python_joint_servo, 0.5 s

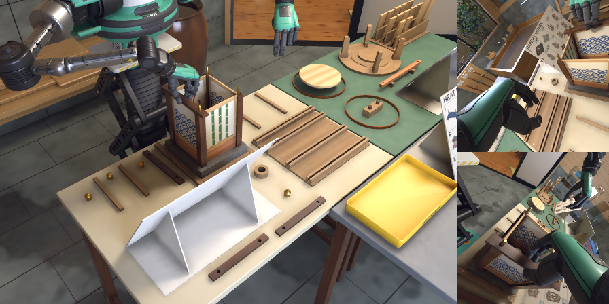R joints 77 59 -75 118 106 -62 -39, 383 -82 264, 4 4 -100, -4 100 4, 17, tips 15 26 125, 24 58 126, 6 57 125, -10 43 56, -22 42 51. L joints 76 82 -64 120 95 -63 -3, 435 254 322, 0 0 -100, -76 65 0, 24, tips 15 -27 124, 24 -66 126, 6 -66 125, -10 -41 66, -22 -39 60. Torso joints 324. Base. Camera 1241 -667 980, -55 49 -67, 66 75 1
right.servo_j([1.352, 1.024, -1.304, 2.062, 1.843, -1.083, -0.683])
right.gripper.move(0.017)
right.move_thumb(0.015, 0.026, 0.125)
right.move_index(0.024, 0.058, 0.126)
right.move_middle(0.006, 0.057, 0.125)
right.move_ring(-0.010, 0.043, 0.056)
right.move_little(-0.022, 0.042, 0.051)
left.servo_j([1.334, 1.436, -1.111, 2.100, 1.652, -1.096, -0.049])
left.gripper.move(0.024)
left.move_thumb(0.015, -0.027, 0.124)
left.move_index(0.024, -0.066, 0.126)
left.move_middle(0.006, -0.066, 0.125)
left.move_ring(-0.010, -0.041, 0.066)
left.move_little(-0.022, -0.039, 0.060)
torso.move(0.324)
base.move(0.000, 0.000, 0.000)

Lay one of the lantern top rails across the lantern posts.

right.servo_j([1.351, 1.024, -1.304, 2.062, 1.843, -1.083, -0.683])
right.gripper.move(0.022)
right.move_thumb(0.015, 0.023, 0.125)
right.move_index(0.024, 0.061, 0.126)
right.move_middle(0.007, 0.061, 0.125)
right.move_ring(-0.011, 0.042, 0.056)
right.move_little(-0.021, 0.041, 0.051)
left.gripper.move(0.023)
left.move_thumb(0.015, -0.028, 0.124)
left.move_index(0.023, -0.065, 0.125)
left.move_little(-0.021, -0.039, 0.060)
